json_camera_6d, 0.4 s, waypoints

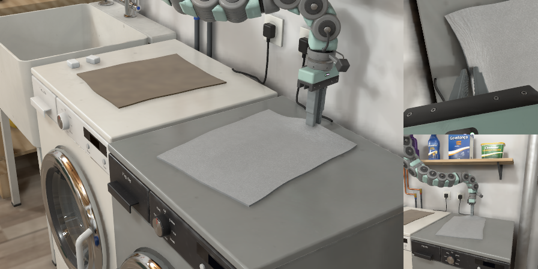R 288 -38 1647, -3 91 42, -72 27 -64, 14. Base. Camera 749, 0 -89 -45
{"arm": {"position": [0.288, -0.038, 1.647], "rotation": [0.689, 0.323, -0.649, -0.724, 0.265, -0.637], "gripper": 0.014}, "base": [0.000, 0.000, 0.000]}

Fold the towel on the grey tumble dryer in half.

{"arm": {"position": [0.287, -0.040, 1.644], "rotation": [0.690, 0.327, -0.646, -0.724, 0.281, -0.630], "gripper": 0.008}, "base": [0.000, 0.000, 0.000]}
